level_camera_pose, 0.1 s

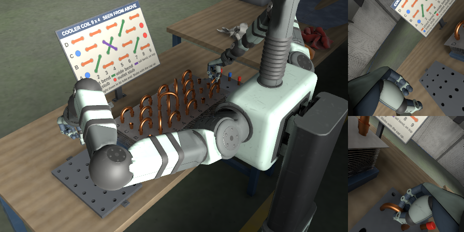R 181 921 1432, -12 98 -15, -75 1 66, 7, tips 12 15 105, 18 34 98, 4 35 94, -8 28 56. L -301 724 799, 0 100 -1, 74 -1 -67, 18, tips 13 -4 104, 16 -35 98, 4 -35 94, -8 -27 57. Base. Camera 1838, 0 63 78, 100 0 0
R545730608488598485425501566007t500500500i500500500m500500500r500500500 L425681450500600499574499433018t500500500i500500500m500500500r500500500 B500500500

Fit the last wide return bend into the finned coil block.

R545730608488598485425501566000t500506499i499499499m500497498r500500501
